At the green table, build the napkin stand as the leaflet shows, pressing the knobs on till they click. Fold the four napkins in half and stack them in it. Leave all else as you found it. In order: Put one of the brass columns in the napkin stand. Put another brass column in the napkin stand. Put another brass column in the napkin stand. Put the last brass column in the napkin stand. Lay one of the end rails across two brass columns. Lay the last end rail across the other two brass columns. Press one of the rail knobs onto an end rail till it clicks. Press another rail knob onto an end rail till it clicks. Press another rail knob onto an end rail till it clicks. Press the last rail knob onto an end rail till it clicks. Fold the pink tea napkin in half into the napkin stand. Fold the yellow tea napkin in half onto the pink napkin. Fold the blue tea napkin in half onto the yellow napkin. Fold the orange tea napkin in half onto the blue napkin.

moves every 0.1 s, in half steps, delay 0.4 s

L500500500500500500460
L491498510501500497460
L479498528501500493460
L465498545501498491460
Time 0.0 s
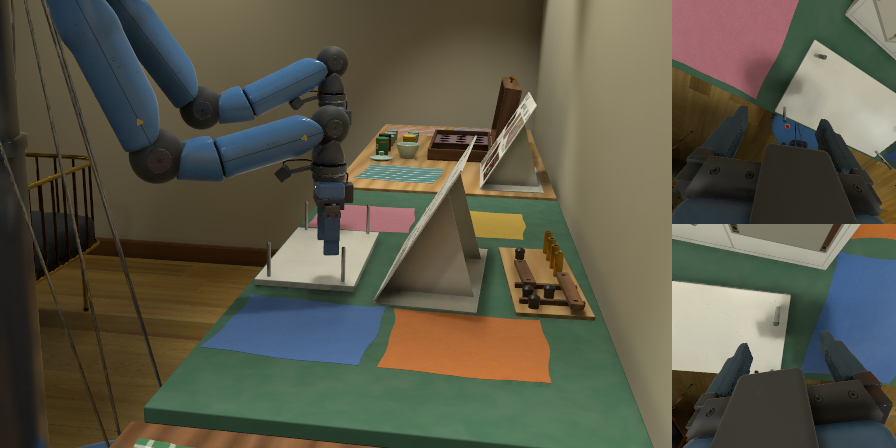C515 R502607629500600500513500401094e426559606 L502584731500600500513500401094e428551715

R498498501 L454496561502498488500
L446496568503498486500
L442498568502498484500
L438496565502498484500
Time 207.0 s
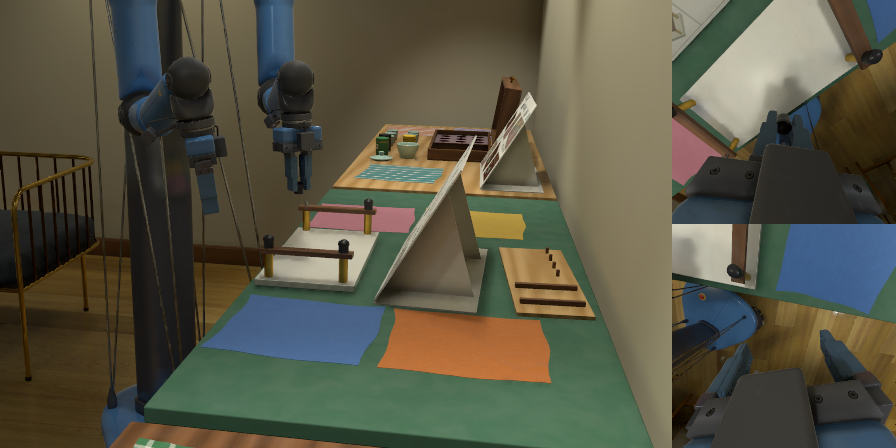C515 R454584620514599503525500403094e406550683 L488589683504600494417500444021e467549762

B476514567
B479512560
B482510552
B486508542
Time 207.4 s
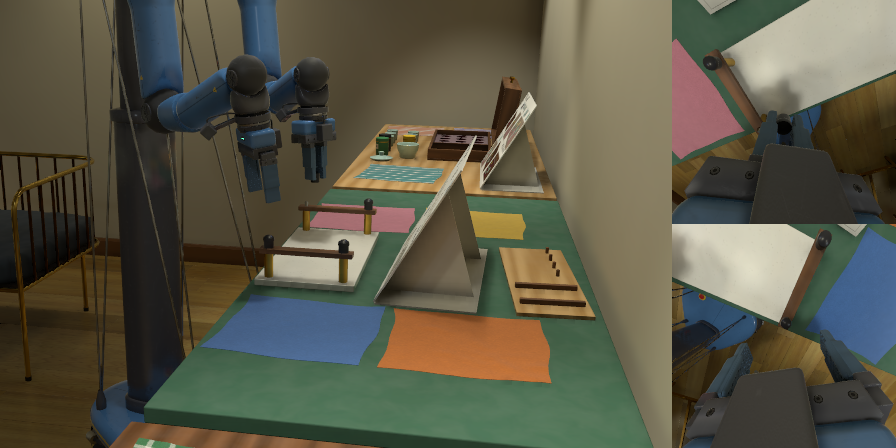C515 R475584644512599506546500411094e414550695 L495589714505600495432500426021e456549786

B490507531
B494504518
hold
hold
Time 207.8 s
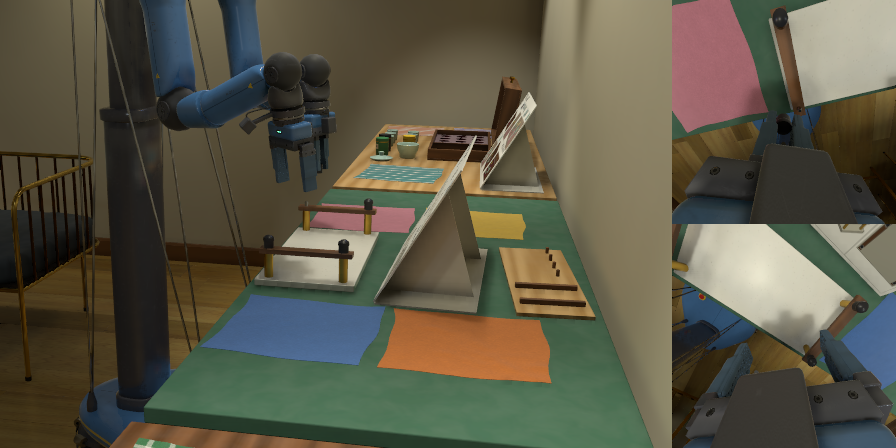C515 R487584665511599508560499420094e419550704 L495589736506600496445500416021e445549800

hold
hold
hold
hold
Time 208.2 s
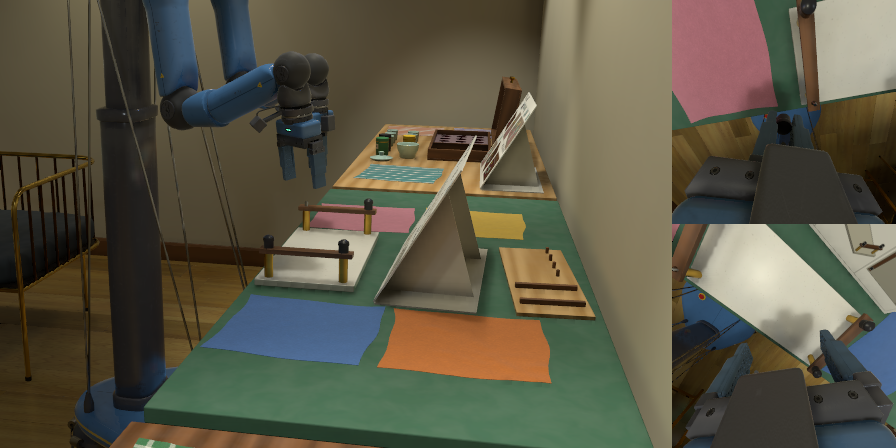C515 R489584668511599508562499422094e420550706 L495589740506600496448500415021e443549803

L495502493500506500500
L491508484501512502500
L489512474501516502500
L487514469501520502500
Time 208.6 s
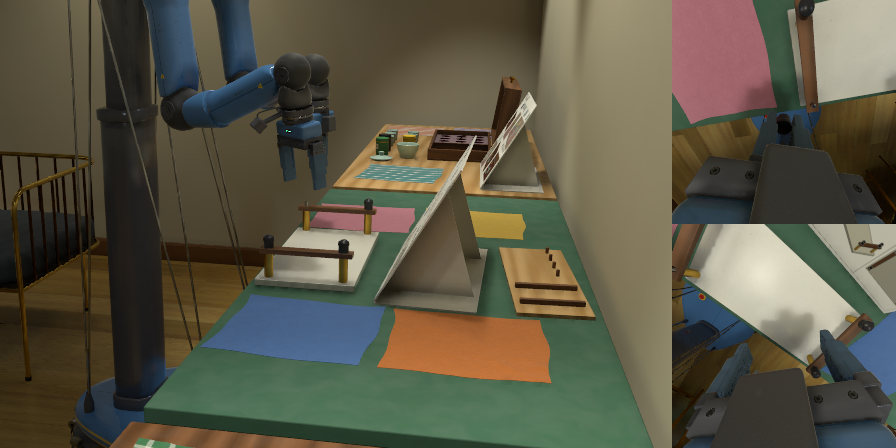C515 R489584668511599508562500422094e420550706 L495589740506600497448500415021e443549803

L484516468501522502500
L482516468501522502500
L484514472501520502500
L487512475501518502500
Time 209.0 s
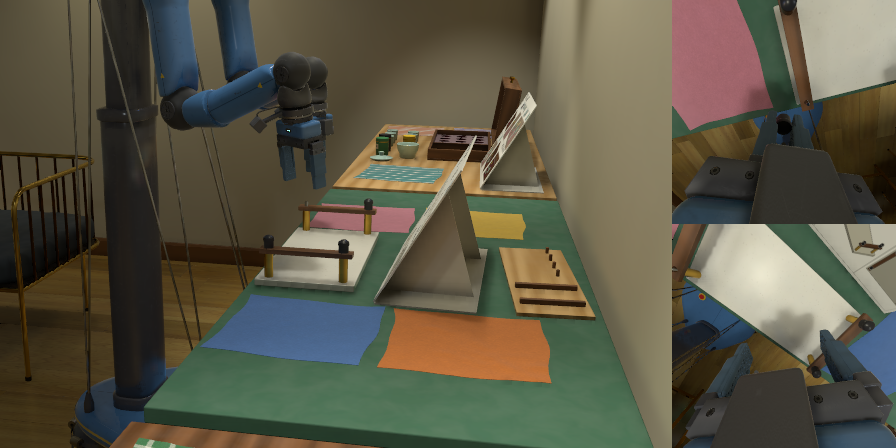C515 R489584668511599508562500422094e420550706 L493592735505600497438500421021e444548800

L492510482500514500500
L494506485500510500500
L495504493
hold
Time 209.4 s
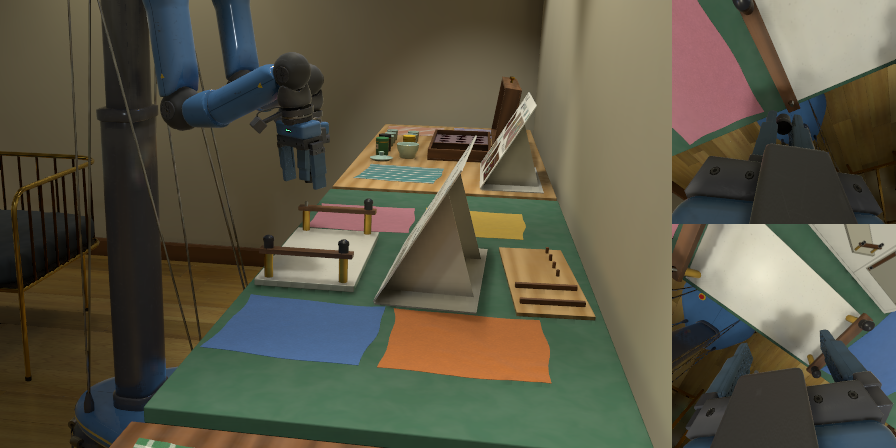C515 R489584668511599508562500422094e420550706 L489595728503600497427500432021e445548797

hold
hold
L500506500
L500514500
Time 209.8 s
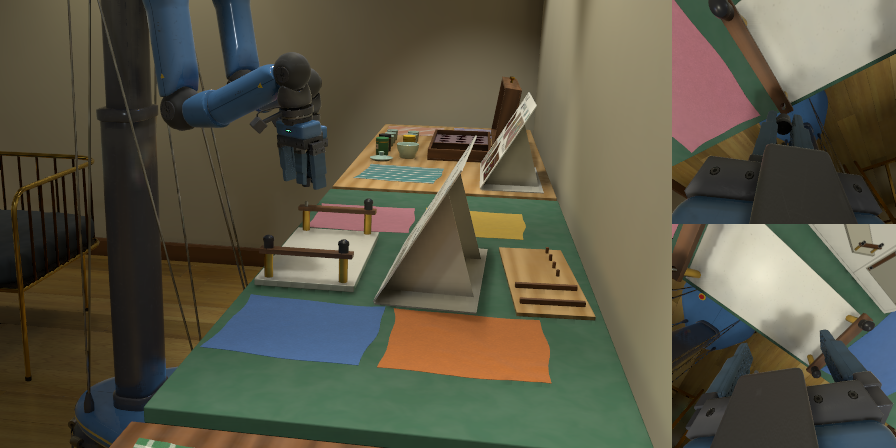C515 R489584668511599508562500422094e420550706 L488596726503600497424500436021e445547796

L502518499
L502518499500502500500
L500516500
L499516498
L500516500
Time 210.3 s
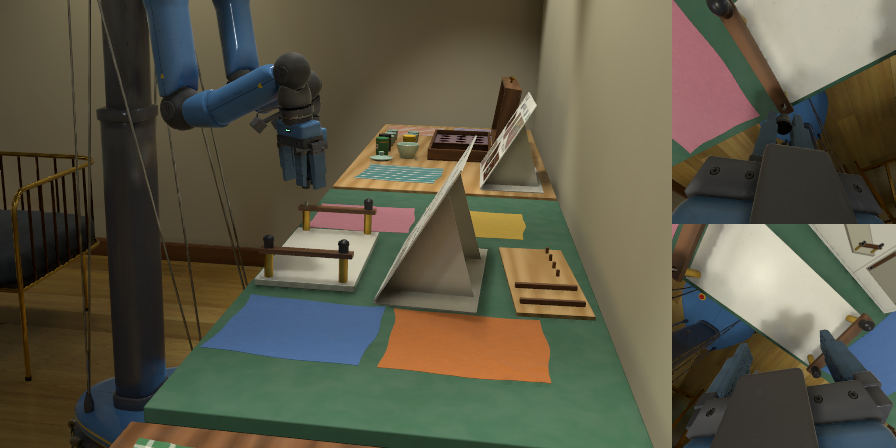C515 R489584668511599508562500422094e420550706 L488598726503600497424500435021e445547796

L500516500
hold
hold
hold
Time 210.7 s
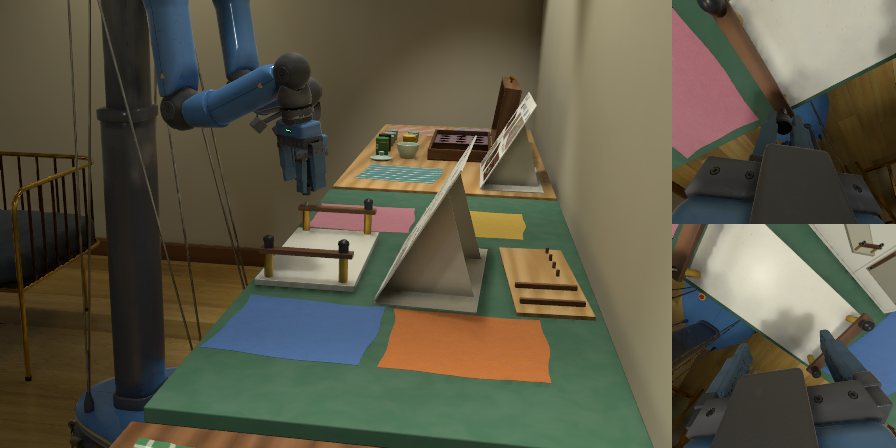C515 R489584668511599508562500422094e420550706 L488602726502600497423500436021e445547796

hold
L500500500
L500502500
L500504500
L500506500
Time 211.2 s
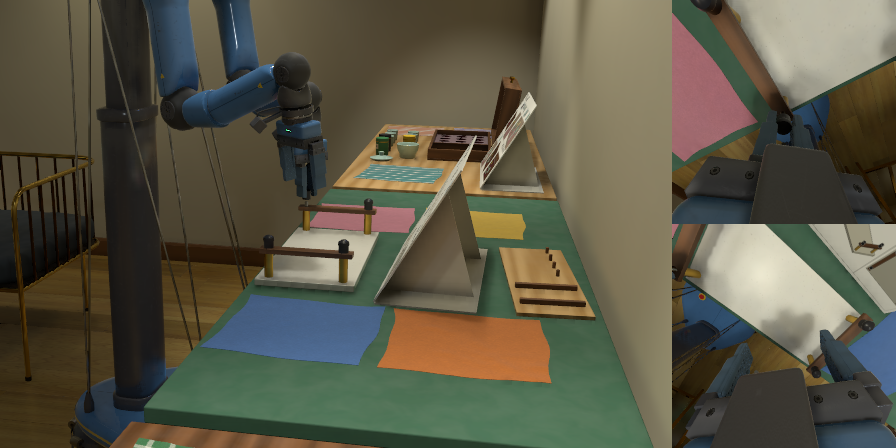C515 R489584668511599508562500422094e420550706 L488604726503600497423500436021e445547796

L500506500
L500506500
L500506500
L500504500
L500504500
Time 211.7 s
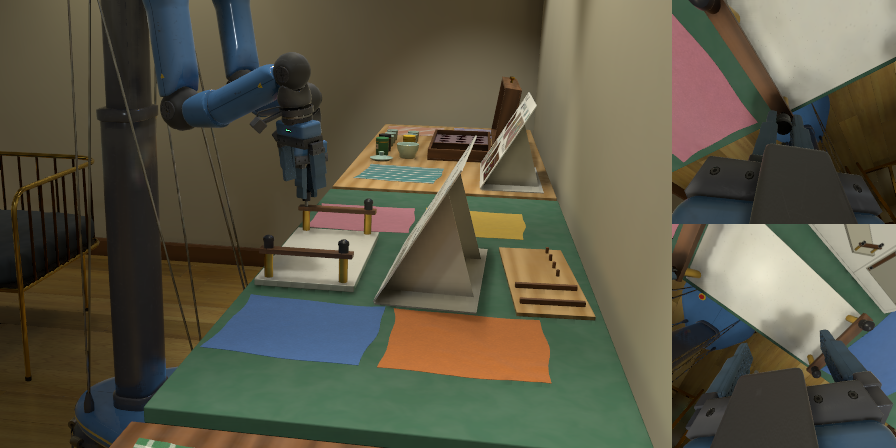C515 R489584668511599508562500422094e420550706 L488605726503600497423500436021e445547796

L500506500
L500506500
L500504500
L498504501
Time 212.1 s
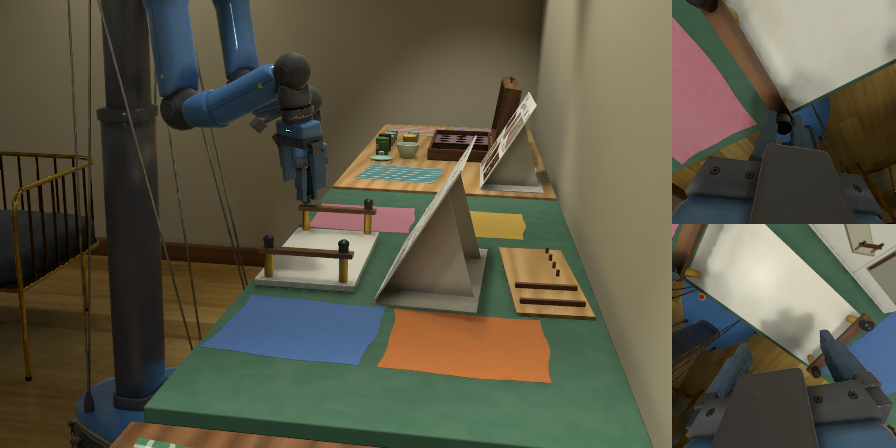C515 R489584668511599508562500422094e420550706 L489606726503600497423500436021e445547796

L498506501500498500500
L498506501
L500508500
hold
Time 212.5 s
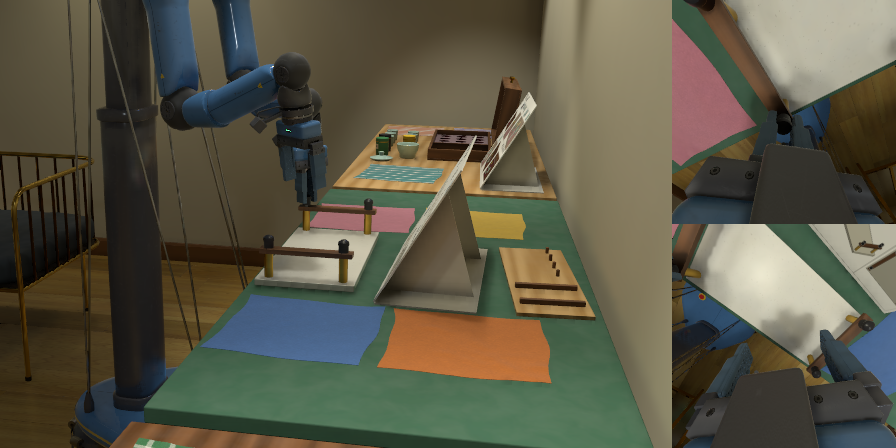C515 R489584668511599508562500422094e420550706 L489608726503600497423500436021e445547796

L500500500
hold
hold
hold
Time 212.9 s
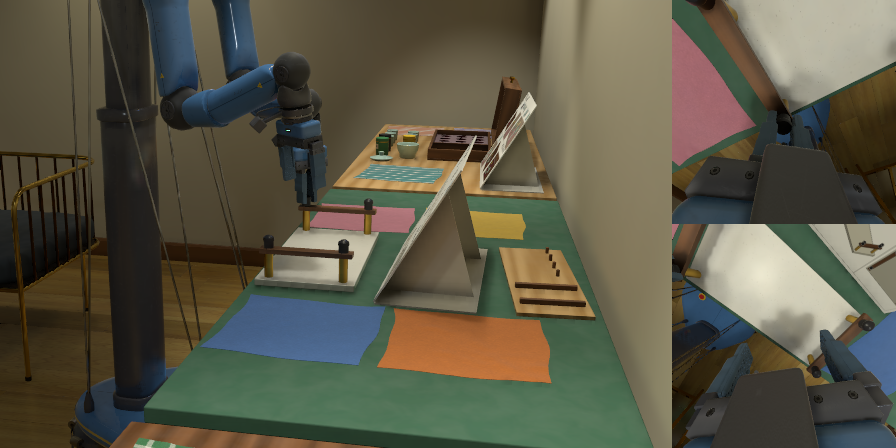C515 R489584668511599508562499422094e420550706 L489608726503600497424500435021e445547796

hold
hold
hold
L500502500
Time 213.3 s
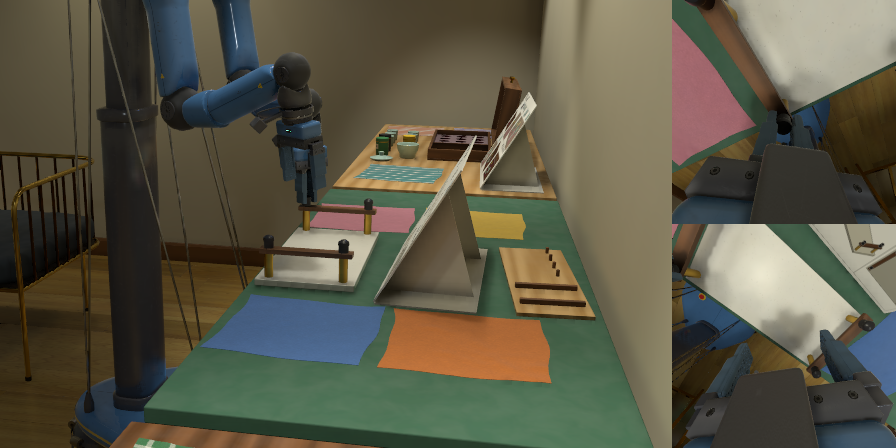C515 R489584668511599508562500422094e420550706 L489608726503600497424500435021e445547796

L500504500
hold
L500506500
L500508500
L500510500
hold
L500512500
L500514500
L500516500
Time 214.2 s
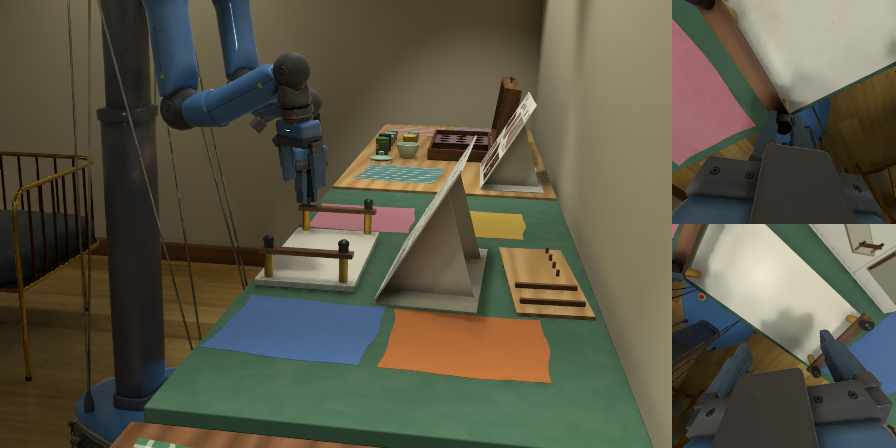C515 R489584668511599508562499422094e420550706 L489608726503600497424500435021e445547796

hold
L500518500
L500518500
L500520500
hold
L500522500
L500524500
hold
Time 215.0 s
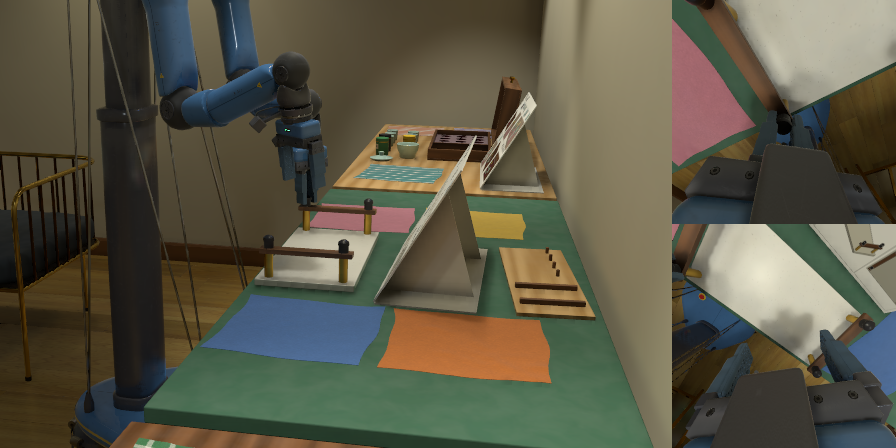C515 R489584668511599508562499422094e420550706 L489608726503600497424500435021e445547795

hold
L500520500
L500516500
L500512500
L500506500
L500502500
L500498500
